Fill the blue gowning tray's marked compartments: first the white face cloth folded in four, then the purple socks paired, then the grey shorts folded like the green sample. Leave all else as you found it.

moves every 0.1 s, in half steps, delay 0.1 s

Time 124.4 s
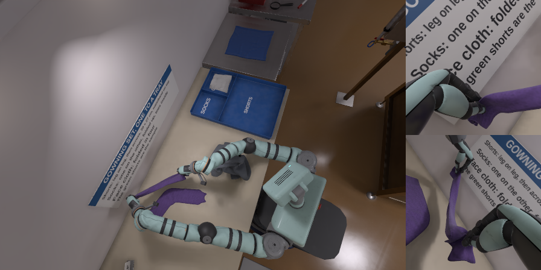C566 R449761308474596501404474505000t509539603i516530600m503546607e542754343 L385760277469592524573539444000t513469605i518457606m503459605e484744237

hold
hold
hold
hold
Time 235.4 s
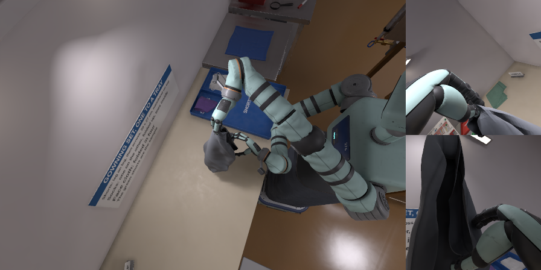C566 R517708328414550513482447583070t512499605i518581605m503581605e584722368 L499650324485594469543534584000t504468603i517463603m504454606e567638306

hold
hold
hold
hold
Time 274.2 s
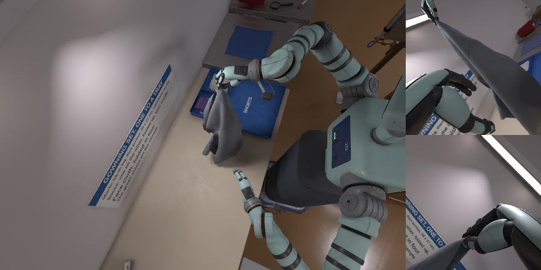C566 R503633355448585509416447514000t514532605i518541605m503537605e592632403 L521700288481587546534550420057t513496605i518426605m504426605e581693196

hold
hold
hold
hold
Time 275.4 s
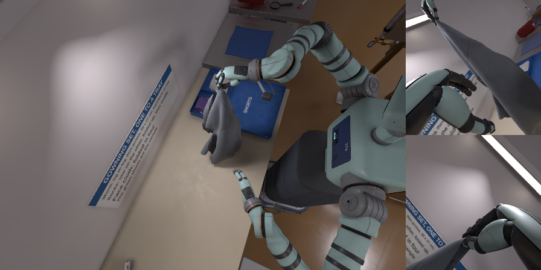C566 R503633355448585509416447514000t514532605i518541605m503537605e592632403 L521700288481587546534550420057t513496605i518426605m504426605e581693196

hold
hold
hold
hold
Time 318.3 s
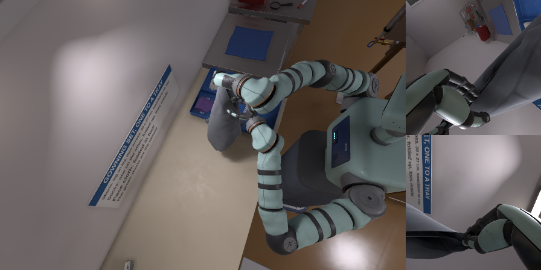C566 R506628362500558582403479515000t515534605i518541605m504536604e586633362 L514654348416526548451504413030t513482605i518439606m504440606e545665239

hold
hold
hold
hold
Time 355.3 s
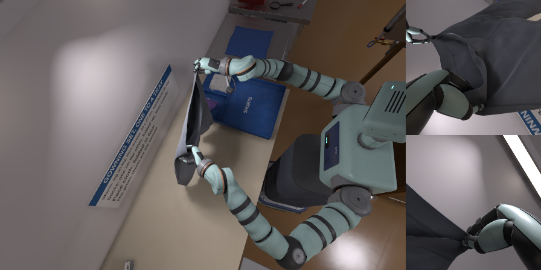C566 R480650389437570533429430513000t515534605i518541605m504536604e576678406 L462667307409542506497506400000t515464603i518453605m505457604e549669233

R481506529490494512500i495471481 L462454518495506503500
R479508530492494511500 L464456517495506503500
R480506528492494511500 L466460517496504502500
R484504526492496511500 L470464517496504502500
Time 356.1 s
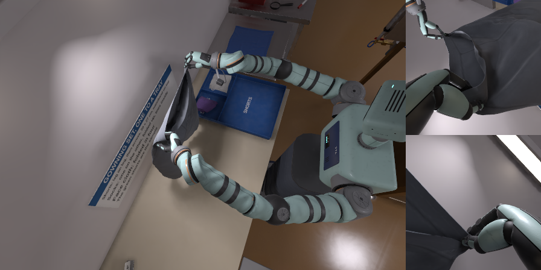C566 R470653399426565520438424517000t515534605i518541605m504536604e577681409 L447654314410542511488500401000t515464603i518453606m505457604e544664261

hold
hold
hold
hold
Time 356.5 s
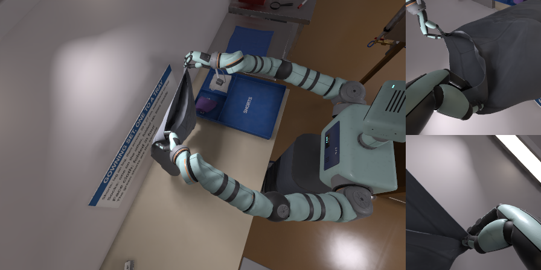C566 R470653399426564520438423517000t515534605i518541605m504536604e577681409 L447653314409541511488500401000t515464603i518453606m505457604e544664261

hold
hold
hold
hold
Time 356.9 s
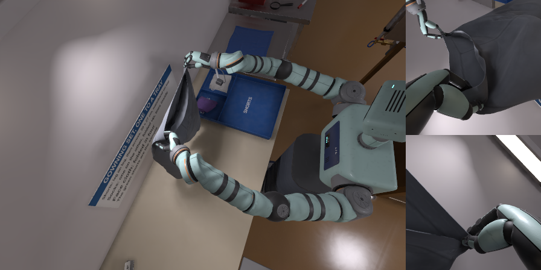C566 R470653399426564520438423517000t515534605i518541605m504536604e577681409 L447654314409541511488500401000t515464603i518453606m505457604e544664261

hold
hold
hold
hold
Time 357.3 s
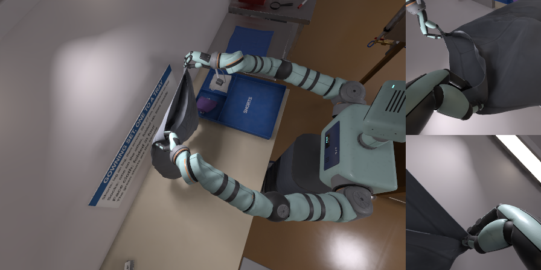C566 R470653399426564520438423517000t515534605i518541605m504536604e577681409 L447653314409541511488500401000t515464603i518453606m505457604e544664261

hold
hold
hold
hold
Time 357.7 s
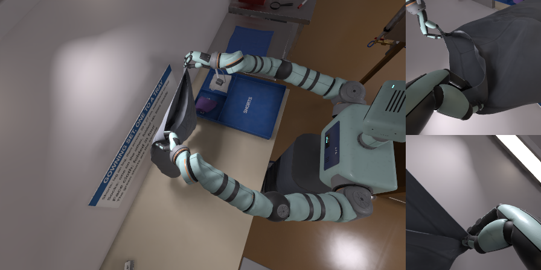C566 R470653399426564520438423517000t515534605i518541605m504536604e577681409 L447654314409541511488500401000t515464603i518453606m505457604e544664261

hold
hold
hold
hold
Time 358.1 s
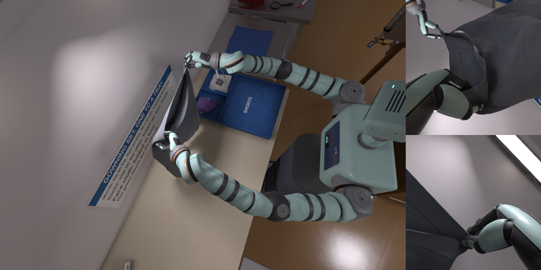C566 R470653399426564520438423517000t515534605i518541605m504536604e577681409 L447653314409541511488500401000t515464603i518453606m505457604e544664261

hold
hold
hold
hold
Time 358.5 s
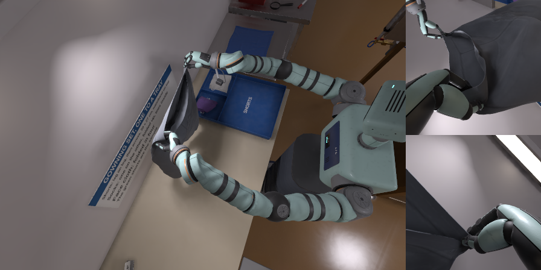C566 R470653399426564520438423517000t515534605i518541605m504536604e577681409 L447653314409541511488500401000t515464603i518453606m505457604e544664261

hold
hold
hold
hold
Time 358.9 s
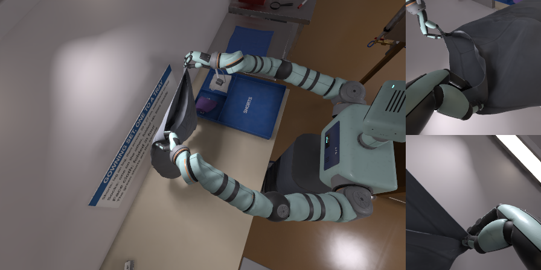C566 R470653399426564520438423517000t515534605i518541605m504536604e577681409 L447654314409541511488500401000t515464603i518453606m505457604e544664261

hold
hold
hold
hold
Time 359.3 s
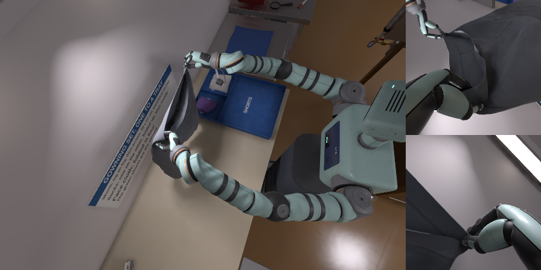C566 R470653399426564520438423517000t515534605i518541605m504536604e577681409 L447653314409541511488500401000t515464603i518453606m505457604e544664261

hold
hold
hold
hold
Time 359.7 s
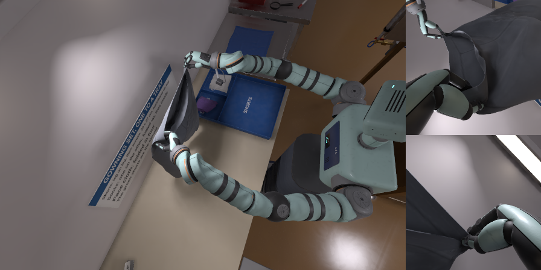C566 R470653399426564520438423517000t515534605i518541605m504536604e577681409 L447653314409541511488500401000t515464603i518453606m505457604e544664261

hold
hold
hold
hold
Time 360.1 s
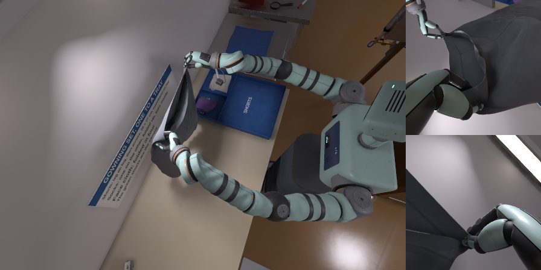C566 R470653399426564520438423517000t515534605i518541605m504536604e577681409 L447653314409541511488500401000t515464603i518453606m505457604e544664261

hold
hold
hold
hold
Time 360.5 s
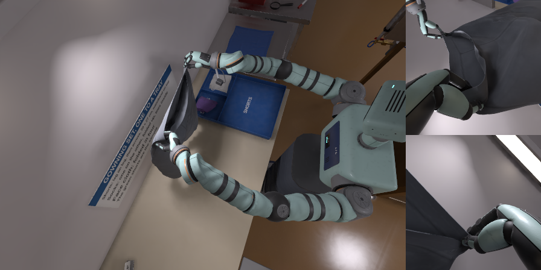C566 R470653399426564520438423517000t515534605i518541605m504536604e577681409 L447654314409541511488500401000t515464603i518453606m505457604e544664261

hold
hold
hold
hold
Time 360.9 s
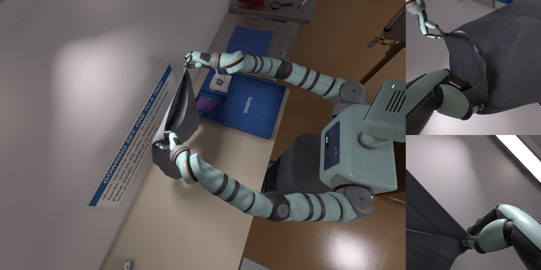C566 R470653399426564520438423517000t515534605i518541605m504536604e577681409 L447653314409541511488500401000t515464603i518453606m505457604e544664261

hold
hold
hold
hold
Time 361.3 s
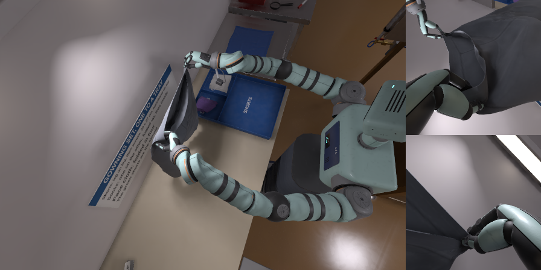C566 R470653399426564520438423517000t515534605i518541605m504536604e577681409 L447653314409541511488500401000t515464603i518453606m505457604e544664261

hold
hold
hold
B501508497
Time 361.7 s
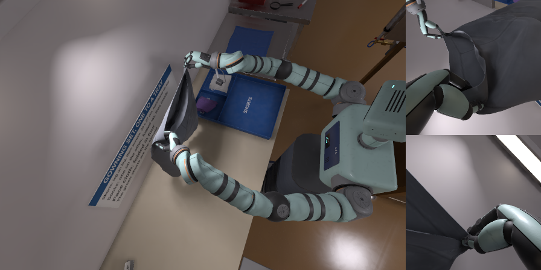C566 R470653399426564520438423517000t515534605i518541605m504536604e577681409 L447653314409541511488500401000t515464603i518453606m505457604e544664261

B502521491
B503535485
B504546482
B505553479
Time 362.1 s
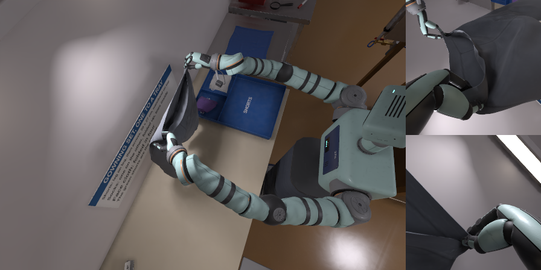C566 R469653394427564523439423519000t515534605i518541605m504536604e575681398 L443653310410541514484499401000t515464603i518453606m505457604e536664251

B506556477
B506556477
B505550480
B504540484
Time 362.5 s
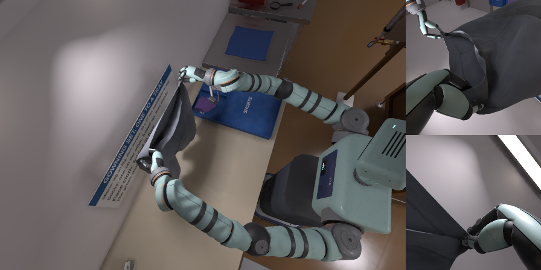C566 R464653380429564528440423523000t516534605i518541605m504536604e573681380 L432654298411541521477500403000t515464603i518453606m505457604e523664236

B502527489
B501512494
hold
hold
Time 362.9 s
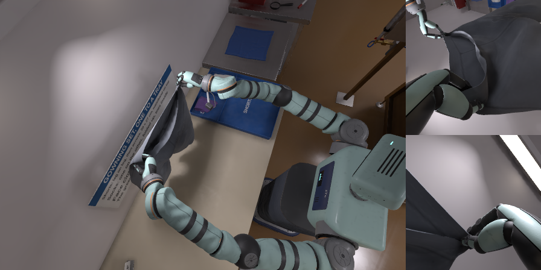C566 R464653378429564530441423524000t516534605i518541605m504536604e572681376 L430654297412541523475500403000t515464603i518453606m505457604e519664232

hold
hold
hold
hold
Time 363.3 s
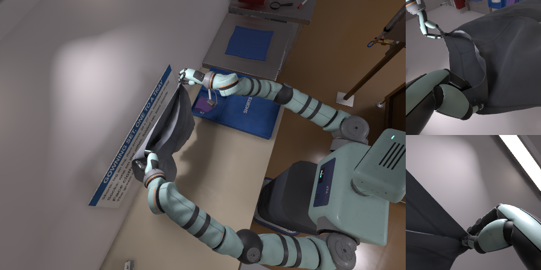C566 R464653379429564530441423524000t516534605i518541605m504536604e572681375 L431653298412541522475500403000t515464603i518453606m505457604e519664232

hold
hold
hold
R508494503 L508496503
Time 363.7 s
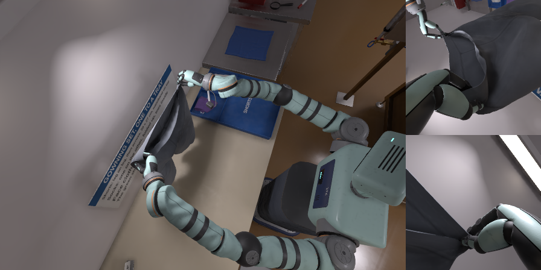C566 R464653378429564530441423524000t516534605i518541605m504536604e572681375 L430653297412541523475500403000t515464603i518453606m505457604e519664232

R504496500 L506498499
R503506496e491520491 L505508496e495520512
R501524497e483548488 L503524496500500500500e489544514
R500540500e480566485 L502542499e486564511
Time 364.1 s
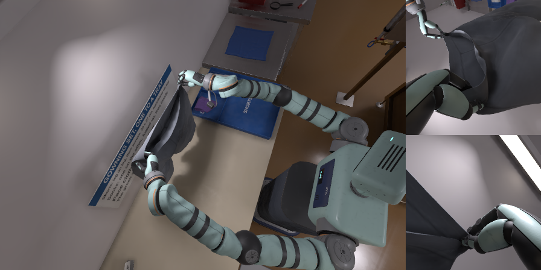C566 R464656378429564530440423524000t516534605i518541605m504536604e570686374 L431657297412541523475500403000t515464603i518453606m505457604e518669233

R499548503500500500500e480574487 L500550500500500500500e482572504
R501550502e482572491 L502550499e483572502
R505542502e483564493 L506542499e486564503
R508532498e483556493 L508534498e487554506
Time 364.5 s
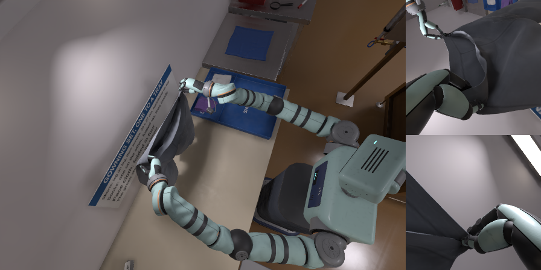C566 R463668379430565529440424524000t516534605i518541605m504536604e566702372 L430669298412542523475500403000t515464603i518453606m505457604e514685232

R508530498e483552493 L507530497e488550508
R506530499e482552491 L507528497e488550508
R506528499e480552487 L506528499m500511493e488550508
R506522499e480550485 L506524499e487548511
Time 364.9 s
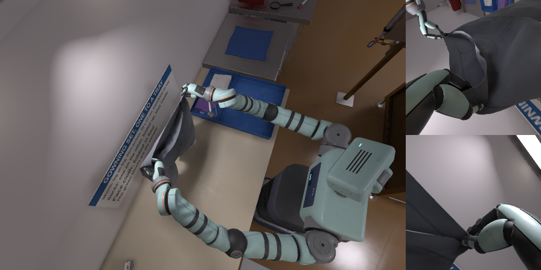C566 R464675379429565529440424524000t516534605i518541605m504536604e563715370 L430676298412541522475500403000t515464603i518453606m504457604e511697232

R506508499e481534483 L507508497e491532513
R508496498e489514487 L509494496t504465476i497529483m502510494e499512512
R511490499
hold
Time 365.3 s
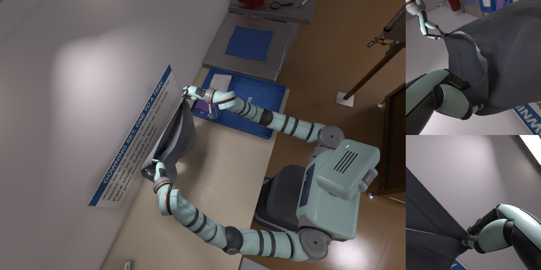C566 R464676378429564529440424524000t516534605i518541605m504536604e560719368 L431677297412541523475500403000t515463603i518453606m503458603e510701233

hold
Lm501511494
hold
hold
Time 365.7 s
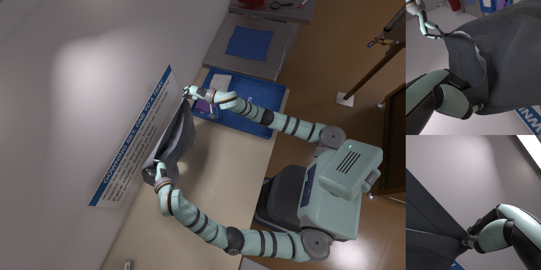C566 R464676378429564530440424524000t516534605i518541605m504536604e560719368 L431677297412541523475500403000t515463603i518453606m503458604e510701233

hold
Lt504464475
hold
hold
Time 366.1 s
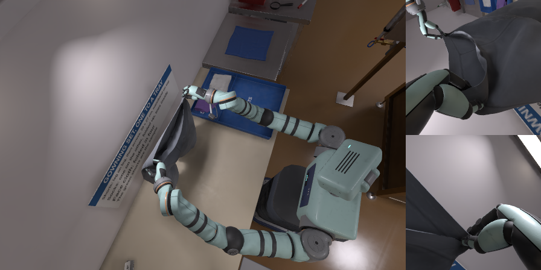C566 R464676378429564530440423524000t516534605i518541605m504536604e560719368 L431677297412541523475500403000t515463603i518452606m503458604e510701233

hold
hold
hold
hold
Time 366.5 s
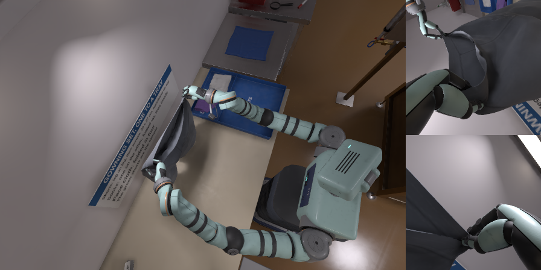C566 R464676378429564530440424524000t516534605i518541605m504536604e560719368 L431677297412541523475500403000t515463603i518452606m503458604e510701233

hold
hold
hold
hold
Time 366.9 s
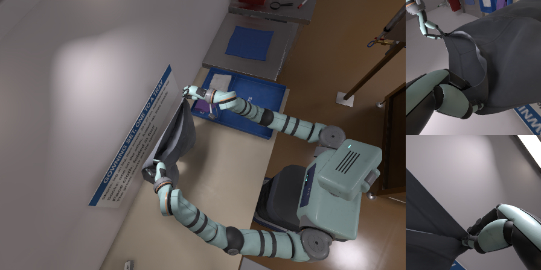C566 R464676378429564530440424524000t516534605i518541605m504536604e560719368 L431677297412541523475500403000t515463603i518452606m503458604e510701233

hold
hold
hold
hold
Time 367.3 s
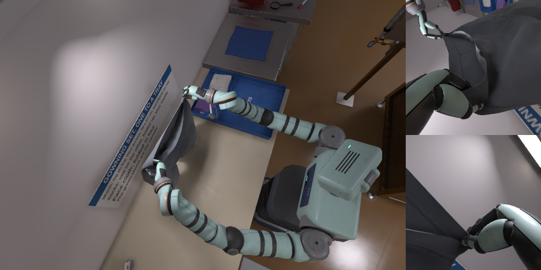C566 R464676378429564530440424524000t516534605i518541605m504536604e560719368 L431677297412541523475500403000t515463603i518452606m503458604e510701233

hold
hold
hold
hold
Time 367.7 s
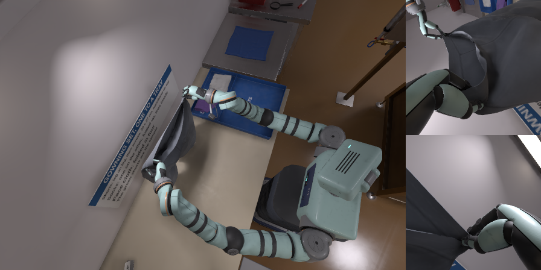C566 R464677378429564530440424524000t516534605i518541605m504536604e560719368 L431677297412541523475500403000t515463603i518452606m503458604e510701233

hold
hold
hold
hold
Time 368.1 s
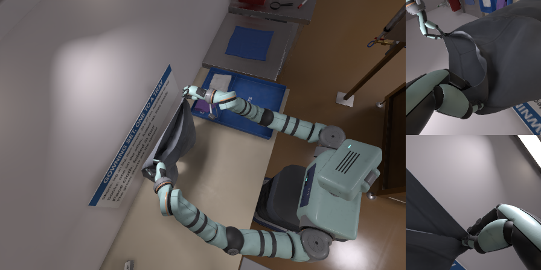C566 R464677378429564530440424524000t516534605i518541605m504536604e560719368 L431677297412541523475500403000t515463603i518452606m503458604e510701233

hold
hold
hold
hold
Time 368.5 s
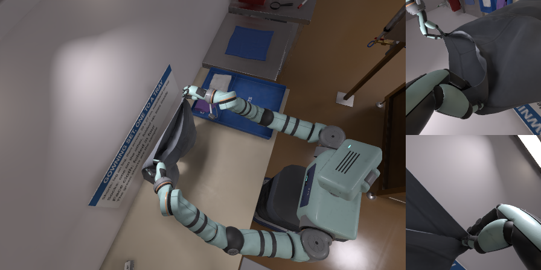C566 R464677378429564530440424524000t516534605i518541605m504536604e560719368 L431677297412541523475500403000t515463603i518452606m503458604e510701233

hold
hold
hold
hold
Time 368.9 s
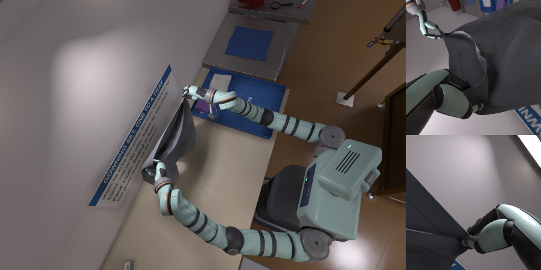C566 R464677378429564530440424524000t516534605i518541605m504536604e560719368 L431677297412541523475500403000t515463603i518452606m503458604e510701233

hold
hold
hold
hold
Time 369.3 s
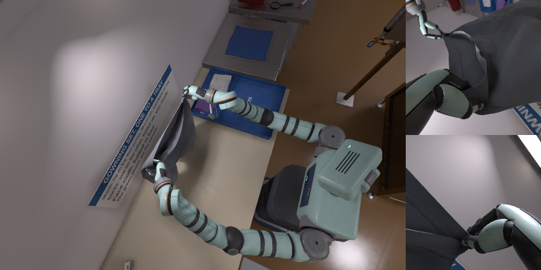C566 R464677378429564530440424524000t516534605i518541605m504536604e560719368 L431677297412541523475500403000t515463603i518452606m503458604e510701233

hold
hold
hold
hold
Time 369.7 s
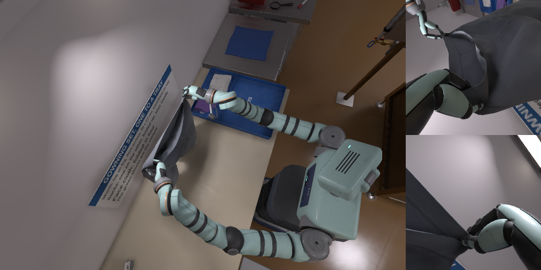C566 R464677378429564530440424524000t516534605i518541605m504536604e560719368 L431677297412541523475500403000t515463603i518452606m503458604e510701233

hold
hold
hold
hold
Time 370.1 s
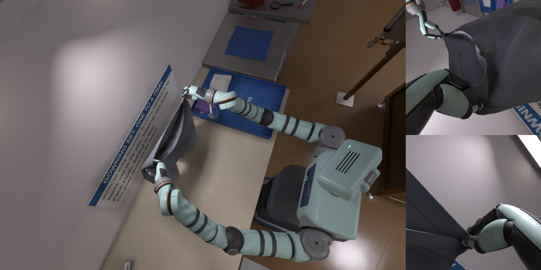C566 R464677378429564530440424524000t516534605i518541605m504536604e560719368 L431677297412541523475500403000t515463603i518452606m503458604e510701233

hold
hold
hold
R488496508502500504500 L489498505497498504500
